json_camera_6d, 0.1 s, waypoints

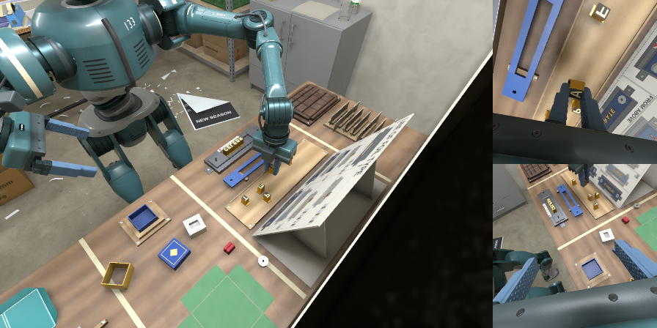R -327 -26 539, 65 18 74, 46 68 -57, 110. L 75 14 779, 0 65 76, 86 38 -33, 17. Base. Camera 1534, 0 -65 -76
{"right": {"position": [-0.327, -0.026, 0.539], "rotation": [0.600, -0.714, -0.360, 0.462, 0.677, -0.572], "gripper": 0.110}, "left": {"position": [0.075, 0.014, 0.779], "rotation": [0.505, -0.655, 0.561, 0.863, 0.380, -0.333], "gripper": 0.017}, "base": [0.000, 0.000, 0.000]}

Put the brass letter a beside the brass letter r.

{"right": {"position": [-0.327, -0.026, 0.539], "rotation": [0.600, -0.714, -0.360, 0.462, 0.677, -0.572], "gripper": 0.110}, "left": {"position": [0.068, 0.007, 0.788], "rotation": [0.684, -0.553, 0.476, 0.730, 0.517, -0.448], "gripper": 0.000}, "base": [-0.001, 0.000, 0.000]}
